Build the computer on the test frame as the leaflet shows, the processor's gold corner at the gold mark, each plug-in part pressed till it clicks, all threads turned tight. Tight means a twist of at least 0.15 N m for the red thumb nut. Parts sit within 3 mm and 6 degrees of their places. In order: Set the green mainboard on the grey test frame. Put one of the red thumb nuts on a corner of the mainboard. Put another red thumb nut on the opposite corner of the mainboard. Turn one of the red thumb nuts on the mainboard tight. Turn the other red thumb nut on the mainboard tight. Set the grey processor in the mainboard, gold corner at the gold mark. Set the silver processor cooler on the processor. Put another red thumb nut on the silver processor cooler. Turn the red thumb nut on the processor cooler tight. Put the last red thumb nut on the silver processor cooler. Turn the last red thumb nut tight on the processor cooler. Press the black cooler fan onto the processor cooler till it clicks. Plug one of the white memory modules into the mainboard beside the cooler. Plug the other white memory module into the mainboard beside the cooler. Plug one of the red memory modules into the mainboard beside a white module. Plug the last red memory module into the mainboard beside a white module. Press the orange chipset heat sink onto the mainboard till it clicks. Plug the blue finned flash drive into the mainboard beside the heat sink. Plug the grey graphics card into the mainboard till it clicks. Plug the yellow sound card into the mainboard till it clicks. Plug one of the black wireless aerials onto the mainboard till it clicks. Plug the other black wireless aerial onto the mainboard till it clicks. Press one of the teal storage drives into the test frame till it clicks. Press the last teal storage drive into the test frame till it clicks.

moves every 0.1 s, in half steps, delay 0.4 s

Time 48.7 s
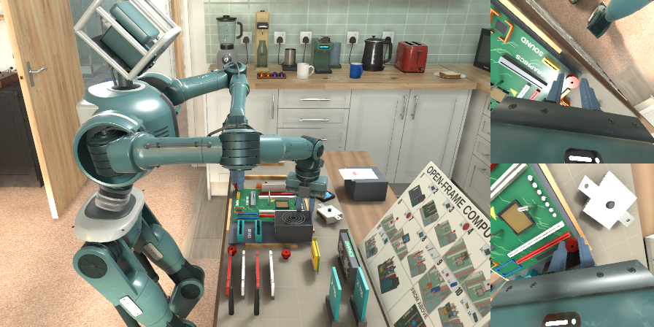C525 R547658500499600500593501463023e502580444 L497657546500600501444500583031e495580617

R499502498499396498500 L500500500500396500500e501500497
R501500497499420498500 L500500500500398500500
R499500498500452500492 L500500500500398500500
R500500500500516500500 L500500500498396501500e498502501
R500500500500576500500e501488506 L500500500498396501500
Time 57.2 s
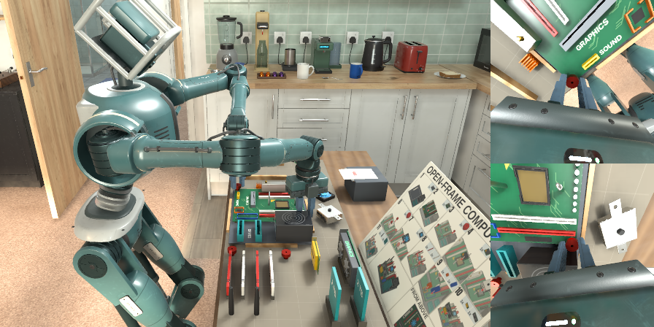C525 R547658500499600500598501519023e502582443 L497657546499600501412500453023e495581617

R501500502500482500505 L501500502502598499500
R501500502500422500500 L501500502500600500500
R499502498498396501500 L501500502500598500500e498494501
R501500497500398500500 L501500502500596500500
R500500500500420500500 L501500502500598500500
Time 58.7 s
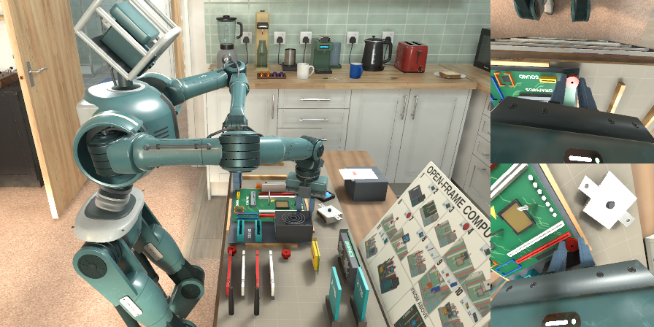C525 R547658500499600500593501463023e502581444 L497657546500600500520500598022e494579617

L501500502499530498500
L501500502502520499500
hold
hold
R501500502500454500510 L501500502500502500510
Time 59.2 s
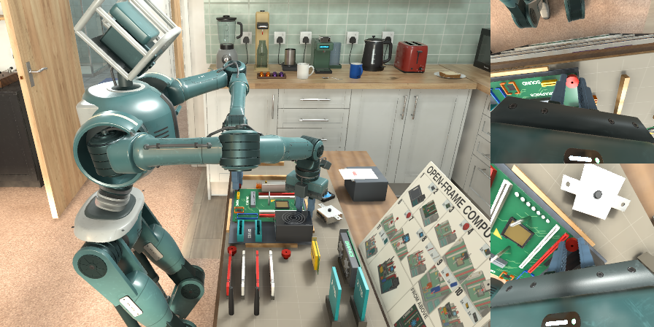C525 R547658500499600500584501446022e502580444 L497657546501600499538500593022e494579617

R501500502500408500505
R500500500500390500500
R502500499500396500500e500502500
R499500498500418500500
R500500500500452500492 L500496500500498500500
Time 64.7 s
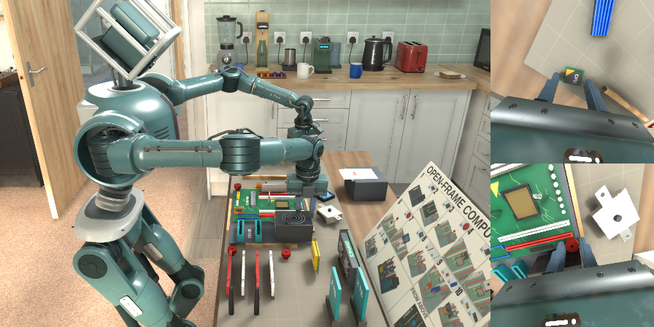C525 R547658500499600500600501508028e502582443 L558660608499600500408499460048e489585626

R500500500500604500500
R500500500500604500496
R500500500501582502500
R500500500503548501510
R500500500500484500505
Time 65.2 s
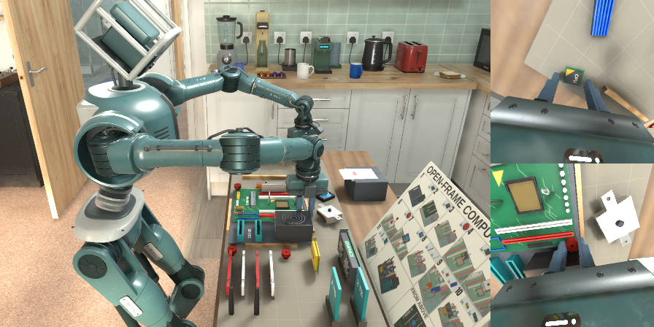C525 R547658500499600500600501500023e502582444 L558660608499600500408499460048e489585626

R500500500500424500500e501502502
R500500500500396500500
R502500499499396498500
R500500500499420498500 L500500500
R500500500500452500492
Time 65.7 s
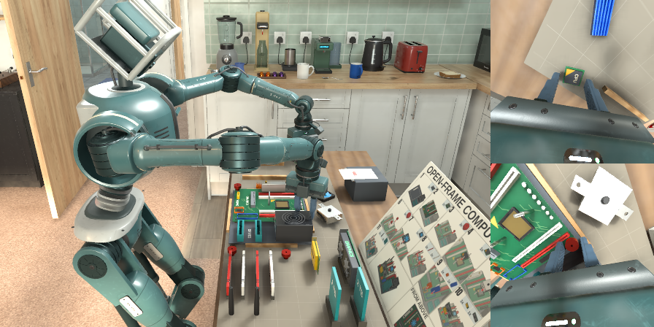C525 R547658500499600500595501468028e502581443 L558660608499600500408499460048e489585626

R500500500501516502500
R500500500501576502500
R500500500500602500500
R500500500500604500496e500488504
R500500500501582502500
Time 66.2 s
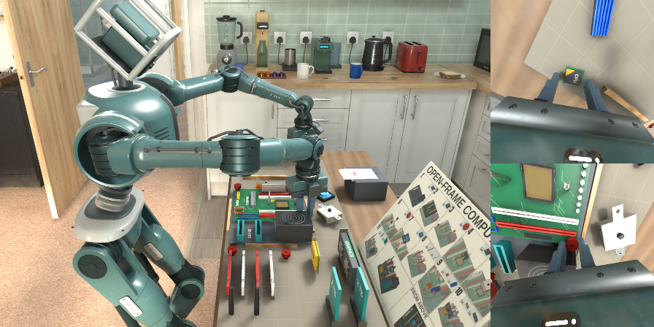C525 R547658500499600500594501534023e502582443 L558660608500600500408499460048e489585626

R500500500501556502500
R500500500500528500500
R500500500500510500500
hold
hold
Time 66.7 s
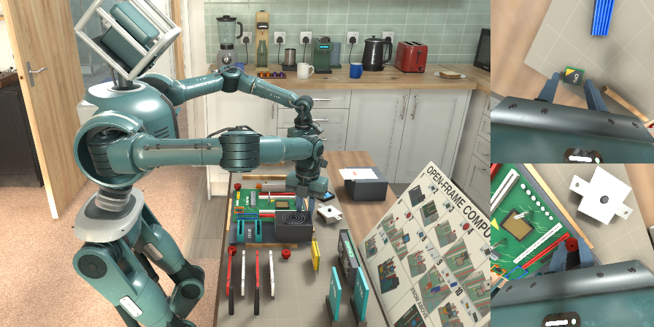C525 R547658500499600500588501453023e502581443 L558660608499600500408499460048e489585626

R500500500500454500510
R500500500500408500505
R502500499500392500500e500504500
R502500499499398498500
R500500500499418498500
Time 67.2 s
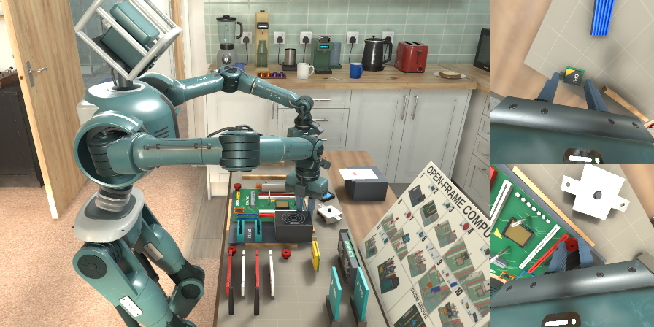C525 R547658500499600500586501450023e502580444 L558660608499600500408499460048e489585626

R500500500498450501493
R500500500498516501500
R500500500500578500495
R501500502503604501500
R501500502503602501500
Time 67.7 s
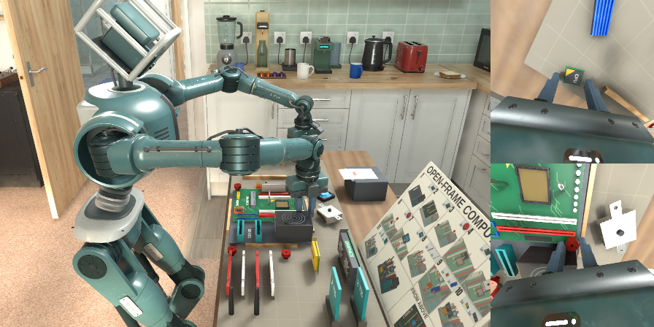C525 R547658500499600500594501534024e502582443 L558660608499600500408499460048e489585626

R501500502500582500500
R501500502500548500510
R501500502502484499505e501496502
R500500500500424500500
R500500500499398498500
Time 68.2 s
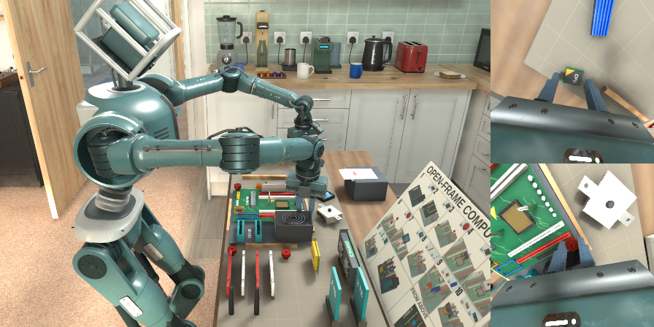C525 R547658500499600500593501463022e502581443 L558660608500600500408499460048e489585626

R500502500499398498500
R499500498498418501500
R499500498498450501492
R501500502500516500500
R500500500502578499500
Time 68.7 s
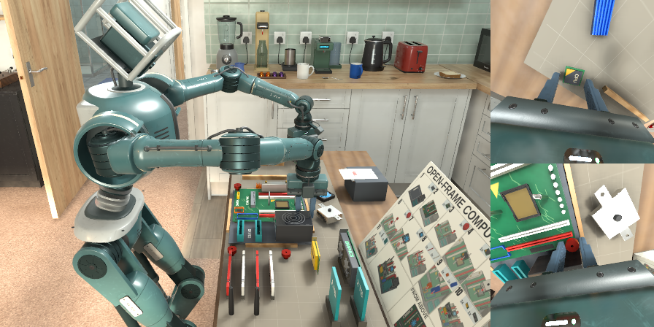C525 R547658500499600500600501507027e502582443 L558660608499600500408499460048e489585626

R500500500502604499500e499484503
R501500502501602502496
R501500502501582502500
R501500502500548500510
R501500502500482500505
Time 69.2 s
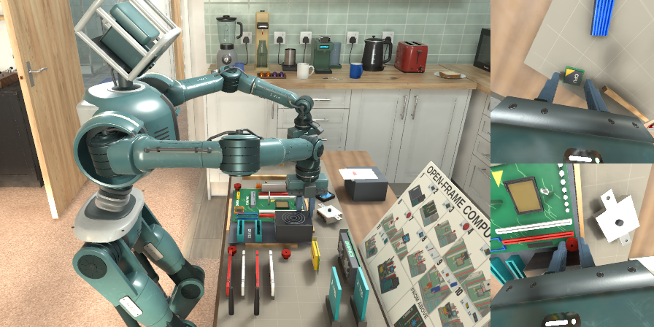C525 R547658500499600500600501499023e502582443 L558660608499600500408499460048e489585626

R500500500500424500500
R499502498500398500500
R500500500500398500500
R502500499500418500500
R500500500500450500492
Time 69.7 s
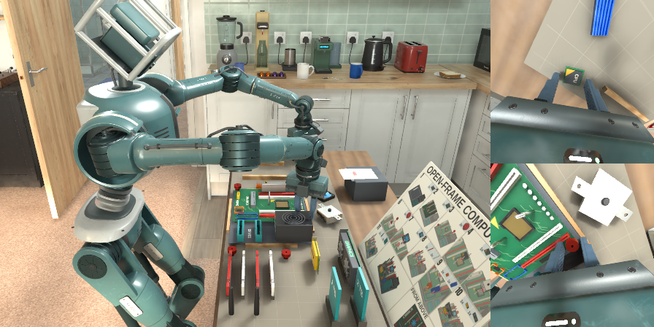C525 R547658500499600500595501468028e502580444 L558660608499600500408499460048e489585626

R500500500500516500500
R500500500500578500500e500488504
R500500500500604500500
R500500500500604500496
R500500500500580500500
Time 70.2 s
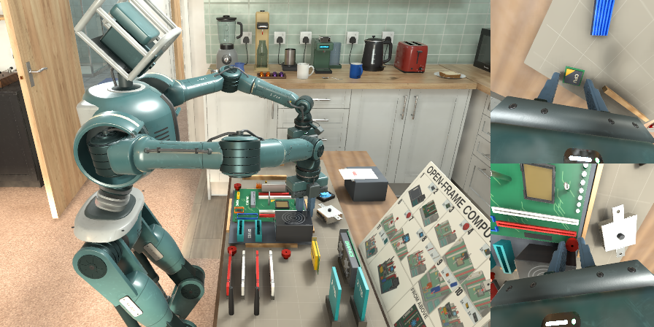C525 R547658500499600500596501528023e502583443 L558660608499600500408499460048e489585626

R500500500500548500510
R500500500500484500505
R500500500500424500500
R500500500500398500500
R502500499500396500500e499502498
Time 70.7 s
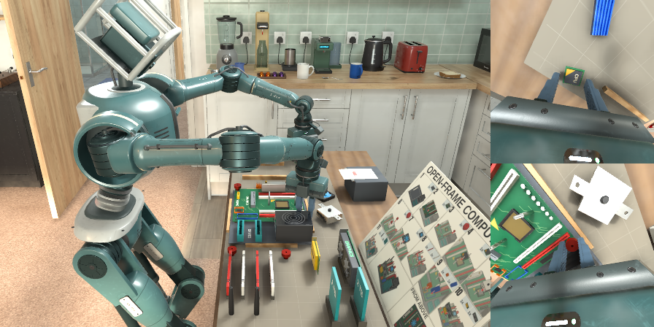C525 R547658500499600500589501454022e502581444 L558660608499600500408499460048e489585626

R500500500500418500500
R500500500500450500492
R500500500500506500500
R500500500500556500500
R500500500500576500500
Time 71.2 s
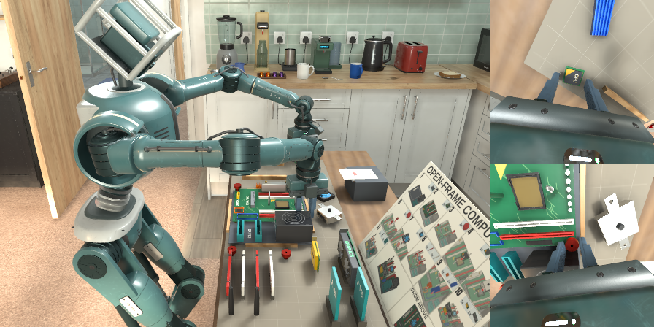C525 R547658500499600500597501524027e502582443 L558660608499600500408499460048e489585626

R500500500500576500496
R500500500500562500500
R500500500500542500500
R500500500500522500500
hold
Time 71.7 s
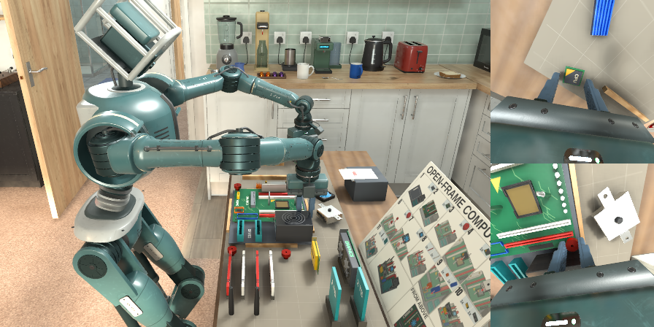C525 R547658500499600500600501495023e502582443 L558660608499600500408499460048e489585626

hold
R500500500500500500490
hold
hold
hold
R500500500501502502500
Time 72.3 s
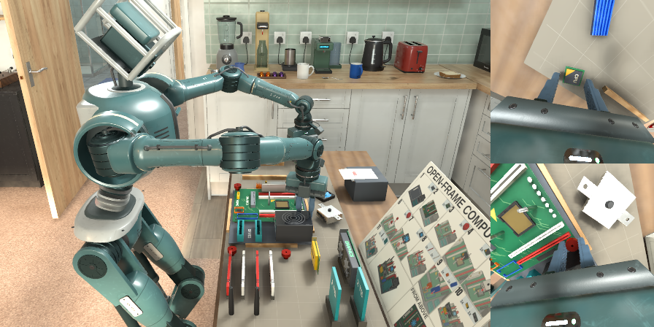C525 R547658500499600500595501469022e502581444 L558660608499600500408499460048e489585626

R500500500501514502500
R500500500500526500500
R500500500501532502500
R500500500501530502500
R500500500500520500500
hold
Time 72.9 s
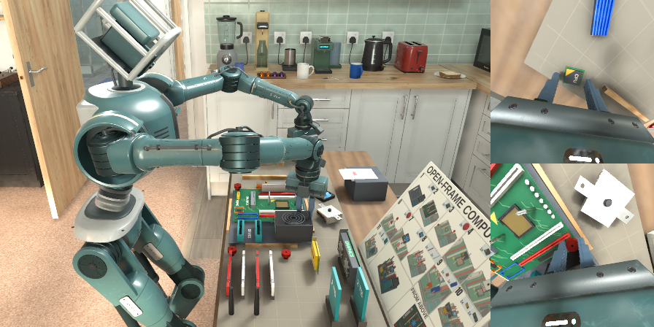C525 R547658500499600500592501462022e502581444 L558660608499600500408499460048e489585626

hold
R500500500500464500510
R500500500500428500505e500502500
R500500500500416500500
R502500499500418500500
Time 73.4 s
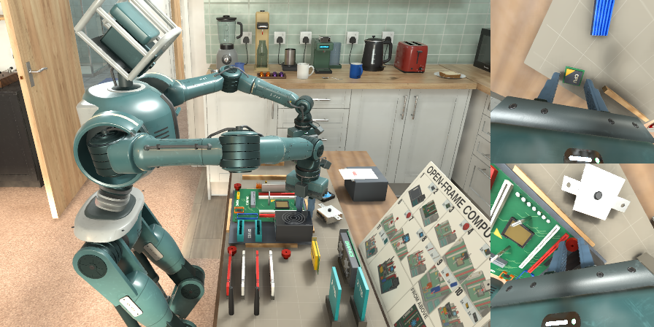C525 R547658500499600500584501446022e502581444 L558660608499600500408499460048e489585626

R502500499500434500500
R500502500500456500500
R498502501500478500500
R500500500
hold
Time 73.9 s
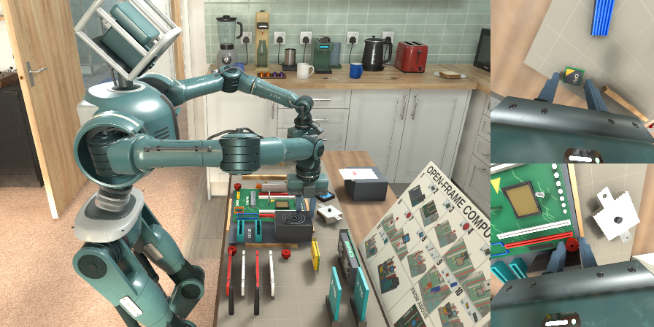C525 R547658500499600500600501508027e502582443 L558660608499600500408499460048e489585626

R500500500500500500473
hold
hold
hold
R500500500500504500500
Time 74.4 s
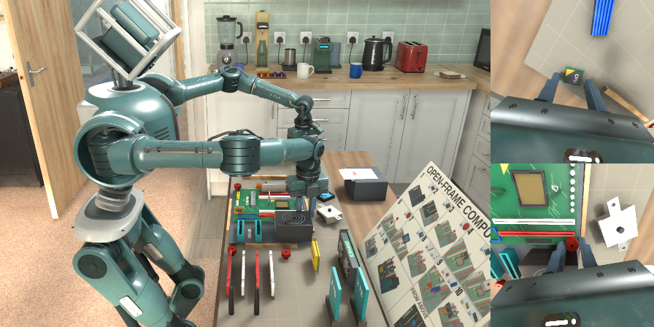C525 R547658500499600500597501523027e502583443 L558660608499600500408499460048e489585626

R500500500500522500500
R500500500500544500500
R500500500500552500500
R500500500500550500500
R500500500500532500500
hold
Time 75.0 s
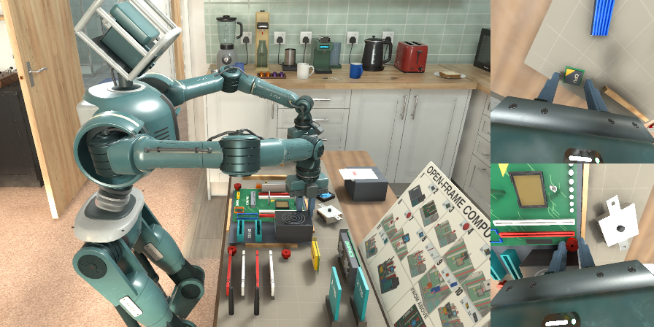C525 R547658500499600500599501517022e502582443 L558660608499600500408499460048e489585626

hold
R500500500500518500500
R500500500500536500500e499490503
R500500500500542500500
R500500500500540500500
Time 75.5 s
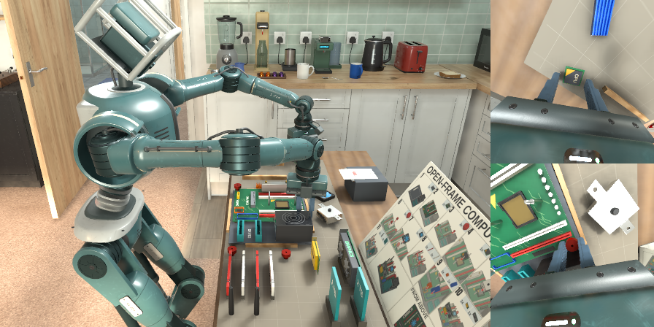C525 R547658500499600500599501484022e502582443 L558660608499600500408499460048e489585626

R500500500500526500500
hold
hold
L497510499
L497518499
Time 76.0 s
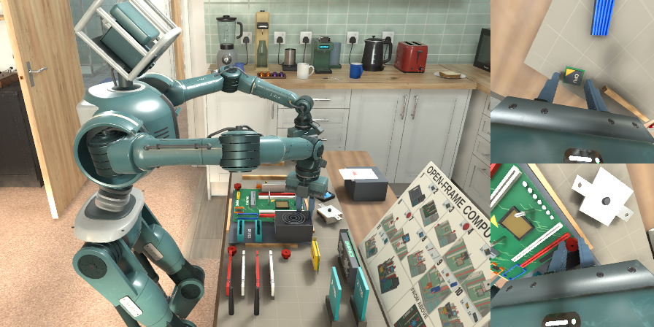C525 R547658500499600500591501458022e502580444 L558660608499600500408499460048e489585626

L497518499
L499512498
hold
L500502500
L500500500500502500460
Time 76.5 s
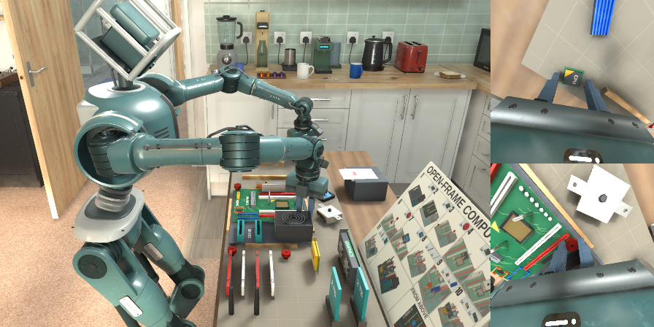C525 R547658500499600500589501454022e502580444 L557662608499600500408499460048e489586627

L500500500500502500460
L500500500500500500460
L500500500500500500465
hold
hold
